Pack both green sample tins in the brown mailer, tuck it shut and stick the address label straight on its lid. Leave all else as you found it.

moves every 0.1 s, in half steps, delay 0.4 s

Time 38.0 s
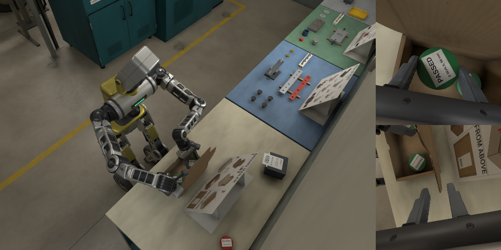C555 R507807371524593529576501436030e438785389 L531836417540586467435500424067e536808499

L503564496
L501558497
L501548497
L501536497
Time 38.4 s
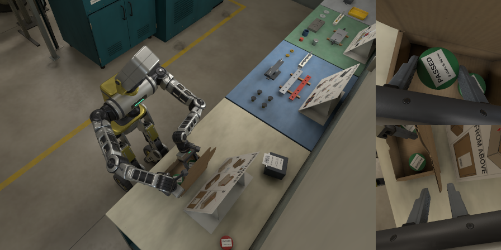C555 R507807371524593529576500435030e438785389 L531843417540586467435500424067e536810500

L500528500
L500514500
hold
L500502500501500502500
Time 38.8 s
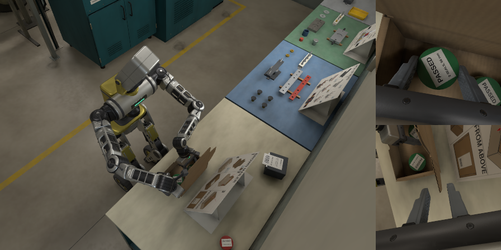C555 R507807371524593529576500435030e438785389 L532855416540586467436500424067e535816501

hold
L500502500501500502513
hold
hold
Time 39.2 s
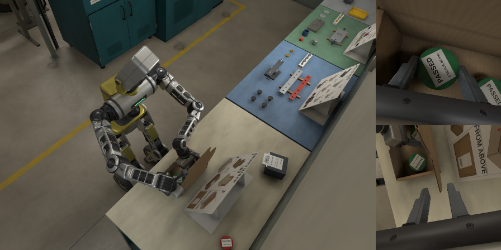C555 R507807371524593529576500435030e438785389 L532858416540585466435500424067e534818502

L500500500
L500496500
L498474501
L496448505
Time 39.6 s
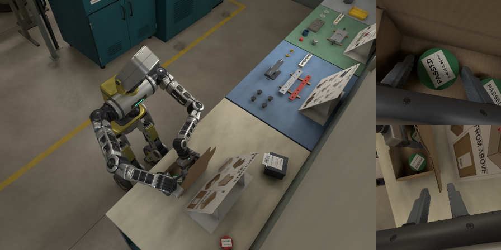C555 R507807371524593529576500435030e438785389 L532858416539586467435500424080e534818502

L496426505
L499418507
L510420522502510499500
L526430540502520499500
L540446553502528499500
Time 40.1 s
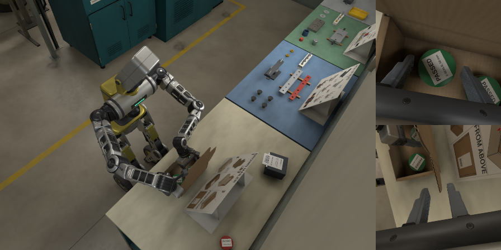C555 R507807371524593529576500435030e438785389 L531852416539586467435500424080e535815501

L544462556503534501500
L542470552503536501500
L540474544503538501500
L537478535503538501500
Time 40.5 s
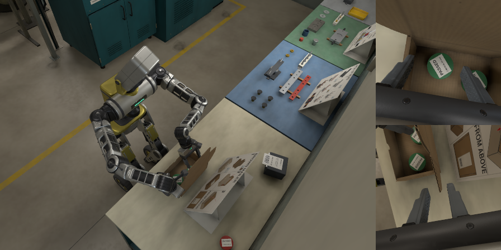C555 R507807371524593529576500435030e438785389 L534835421537586464430500429080e540808505

L533482528503536501500
L532482521503536501500
L530482518503536501500
L527486513502536499500
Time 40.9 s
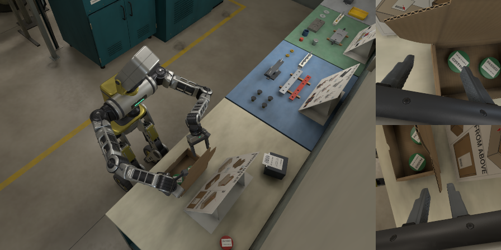C555 R507807371524593529576500435030e438785389 L543827433526587457413501451080e547805521

L525486509504536498500e502498504
L522486504504536500500
L521486500503536501500
L520486499502536499500
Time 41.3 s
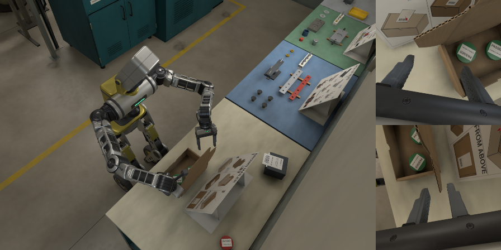C555 R507807371524593529576500435030e438785389 L550823438512588454403501477080e550803530

L517486498502536499500
L516486496503536501500
L517486493503536501500
L514484492502538499500
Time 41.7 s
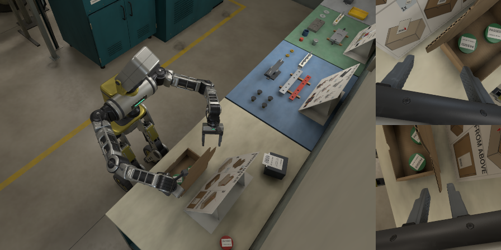C555 R507807371524593529576500435030e438786389 L555820439499589454400502505080e550801530

L514482492502538499500
L515482494504536498500
L513484495504532500500
L509486495503526501500
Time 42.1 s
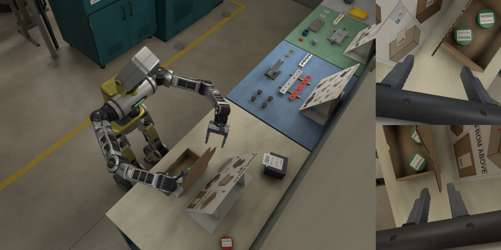C555 R507807371524593529576500435030e438786389 L559817438486590458405501532080e549798525

L505488497500520500500
L504494498499510498500
hold
L500500500502500499500
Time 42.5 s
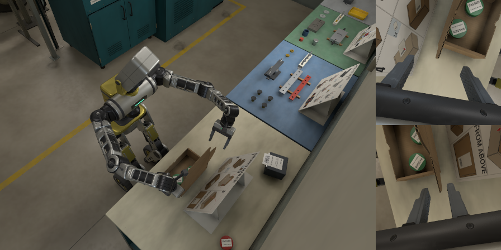C555 R507807371524593529576500435030e438786389 L562813437476590465418500557080e547792516

hold
L500500500500500500500
hold
hold
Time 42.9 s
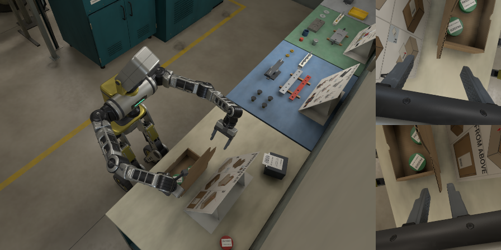C555 R507807371524593529576500435030e438786389 L563811436473590467424500564080e546789513

R504524507 L494524494500500500460
R510548515499500498500 L486546487500500500460
R513554516 L485554485500498500460
R513548516 L487548484499498498489
R512544514 L487542484
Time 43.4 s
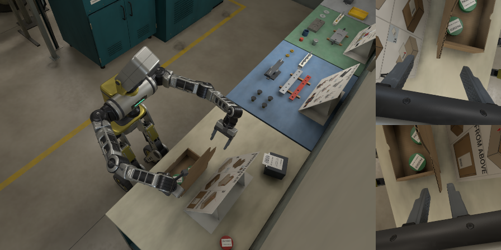C555 R507807371524593529576500435030e438786389 L563811436473591468424500565080e546789512

R510538510 L488536486
R506522506 L494520492
L499506498
hold
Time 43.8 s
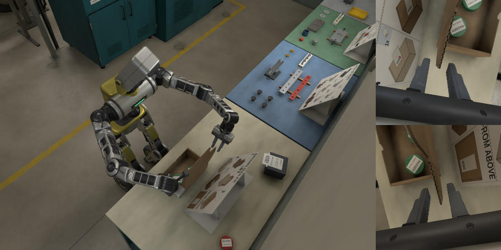C555 R510818374525593528576500435030e436793388 L560822433474591467423500564030e546796513

L500500500
R500500500500500500470 L500500500500500500470
hold
hold
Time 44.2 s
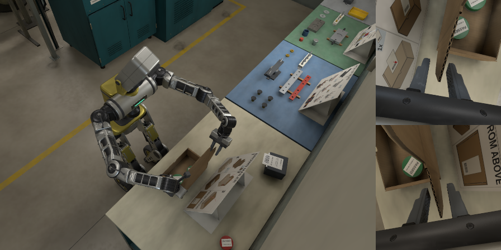C555 R511823376525593528576499435030e436796388 L558827431474591467423501564030e546798513

hold
hold
R498500501500510500500 L499500503501490502500
R497500504500522500500 L496500505501476502500
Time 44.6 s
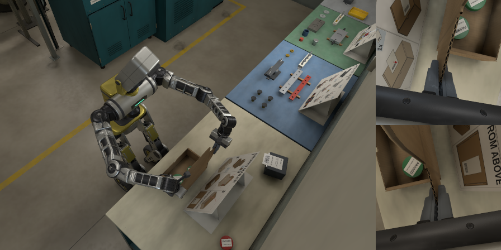C555 R511823376525593529576500435002e436796388 L558827431474591467423501564002e546798513

R498500505500532500500 L494500506498468501500
R499500507500536500500 L494500506498464501500
R499500507500536500500 L494500506500464500500
R501500506500536500500 L491500505500464500500
R502500508500538500500 L492500502500462500500
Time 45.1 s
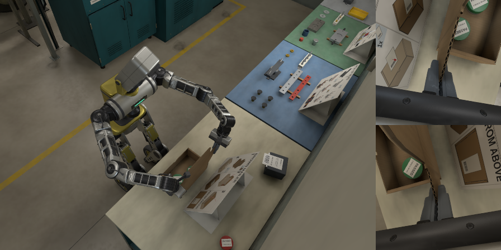C555 R511823376527593527571500429002e434797388 L558827432476591465418500557002e546799515

R502500508500538500500 L492500502500462500500
R502500508500538500500 L491500500500462500500
R503500510500538500500 L490500498501462502500
R505500509501536502500 L490500498501462502500
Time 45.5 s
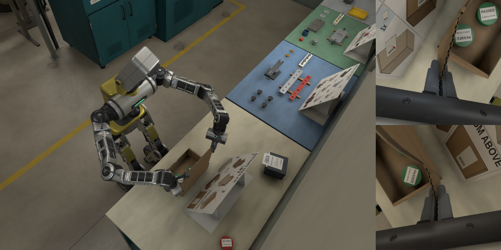C555 R511823378533593518549500413002e429800386 L556827433487591460406501533002e548802521

R506500511500536500500 L490500498500464500500
R506500511500536500500 L491500496500464500500
R506500511500536500500 L490500494500464500500
R507500510500538500500 L492500493500464500500
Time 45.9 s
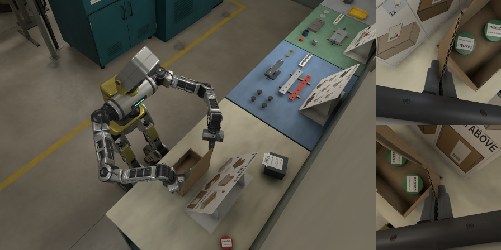C555 R511823379537592508521500402002e426801385 L554827433499591458400501504002e549802524

R508500511500538500500 L492500493500464500500
R510500510500536500500 L491500491500462500500
R510500510500536500500 L493500490500462500500
R510500510500536500500 L493500490500464500500
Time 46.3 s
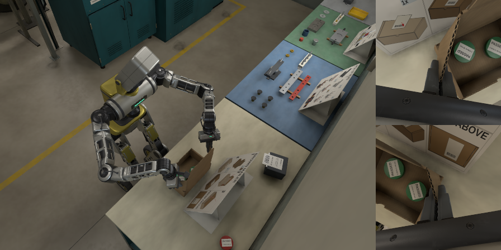C555 R513823381538592497494500400002e426802385 L552827432511590459403501476002e548802523

R510500510500536500500 L492500489500464500500
R507502510499536498500 L490500490498464501500
R506502511498534496500 L488502491496466497500
R500506513493530490500 L486506494491470491500e491514484
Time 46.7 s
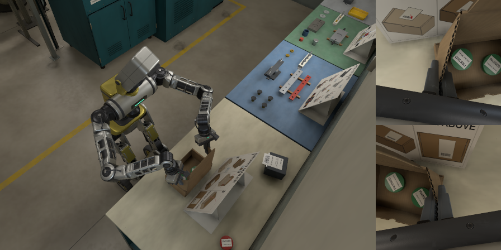C555 R514823383536592487465500406002e429801386 L550827431522590463414500449002e547802518

R495510516488524482500 L484512500485476485500
R488514516482514475500 L484516504480488479500
R483518516479504473500 L486518508479496473500
R483520516478500471500 L487520509478500471500
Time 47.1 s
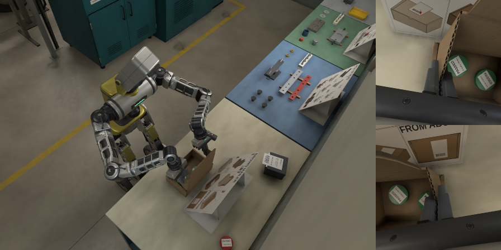C555 R516823386532592476441500419002e433801388 L548827429532590470431500428002e545801512

R484522513479500473500 L489522508479500473500
R486524512480500475500 L490522507480500475500
R488524511480498475500 L490522507481502474500e501516518
R489520508482498480500 L491518505484502479500e506492511
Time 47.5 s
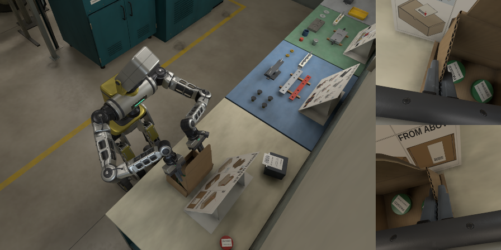C555 R514825389543581460431501427002e427806386 L545830430550578461440498420002e545806515

R492516506488500486500 L494512501491500487500e509470500
R497510504 L498504501496500493500e505476497
R499506503499498498500 Le502490499
hold
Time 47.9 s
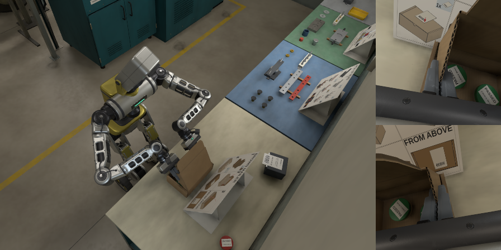C555 R511829392559561447432503427002e417813386 L543835431564557449440497420002e545812520

L499500498
R500500500500500500500
hold
hold
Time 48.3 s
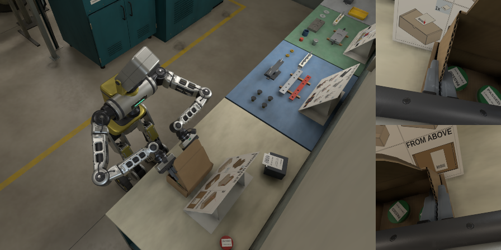C555 R510831392563554444432503427002e415815386 L542837432568550446439497421002e547808520

hold
R500500500500500500500
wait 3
R500500500500500500514
L500500500500500500500
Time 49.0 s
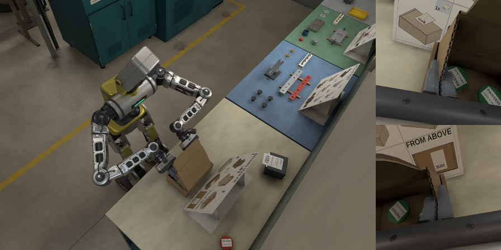C555 R509831392562555444432503427002e415815386 L542837432568550446439497421002e547808520

hold
R488492511
R469478528500498500500
R462460523501494502500
R464448501500488504500
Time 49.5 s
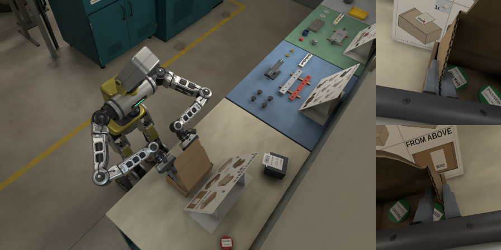C555 R509831392562555444432503427016e415815386 L542837432567551446439497421002e547808520

R478446476500478509500
R497448456502470512500
R511448458502468512500
R516446471502468512500
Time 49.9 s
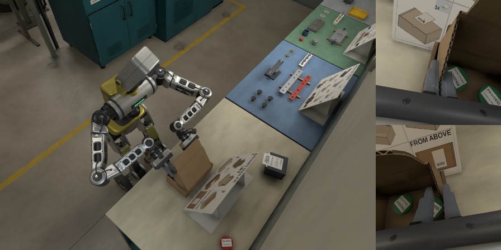C555 R503825396564556446434502424016e413813385 L542837432567551446439497421002e547808521

R522448490504466512500
R527452508504466512500
R533458523502466512500
R538462536500466513500
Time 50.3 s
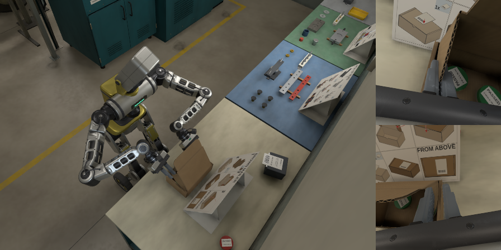C555 R503813388569562462453498412016e403804383 L542837432567551446439496421002e547808521

R541470551502468512500
R543476559502468512500
R547484563502466512500
R549492567501466511500
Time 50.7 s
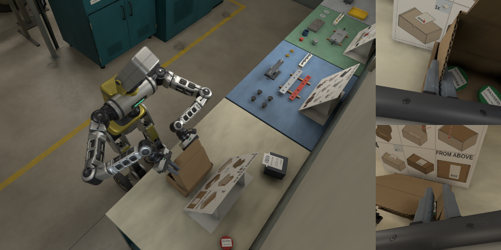C555 R509803391570569482477497403016e408798382 L542837432567551446439497421002e547808521

R549500569501468511500
R548506568502470512500
R527516558501476511500
R497528545500486504500
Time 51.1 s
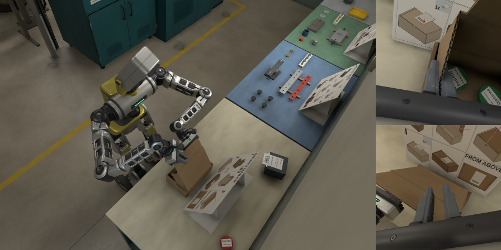C555 R520798404565576501503498400016e424794384 L542837432567551446439497421002e547808521

R480536534
R476540531
R479542532
R483542532
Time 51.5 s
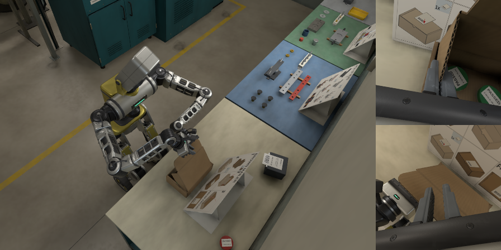C555 R527800418557581514524500403016e437792389 L542837432567551446439497421002e547808521

R488530525
R494516514
hold
hold
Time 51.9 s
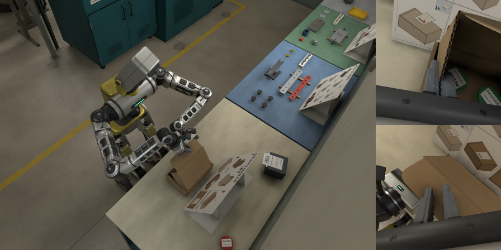C555 R523808424558581513524499403015e434796388 L542837432567549445439495421002e547808521

L500500500500500500500
hold
hold
hold
